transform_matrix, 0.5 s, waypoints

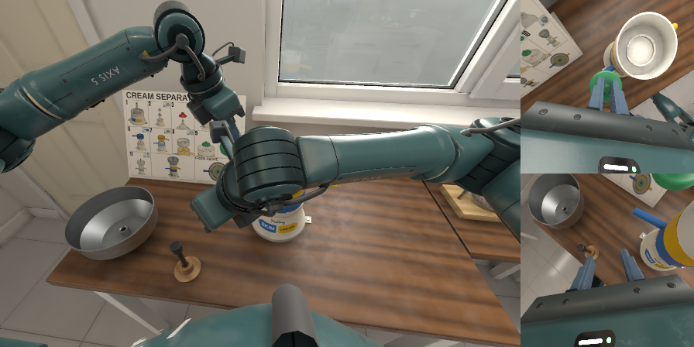R 343 111 229, 36 44 -82, 77 -64 0, 46. L 489 110 285, 23 -24 -94, -72 -69 -1, 12. Base. Camera 112 9 532, 73 9 -67, 12 -99 0
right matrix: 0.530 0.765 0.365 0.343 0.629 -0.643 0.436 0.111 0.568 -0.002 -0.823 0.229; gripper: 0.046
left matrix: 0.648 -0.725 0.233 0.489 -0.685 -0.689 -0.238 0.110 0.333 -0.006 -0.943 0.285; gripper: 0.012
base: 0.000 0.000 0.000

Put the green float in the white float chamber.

right matrix: 0.424 0.855 0.297 0.303 0.698 -0.518 0.494 0.185 0.576 -0.002 -0.817 0.166
left matrix: 0.638 -0.734 0.232 0.502 -0.694 -0.679 -0.241 0.003 0.335 -0.007 -0.942 0.279; gripper: 0.000
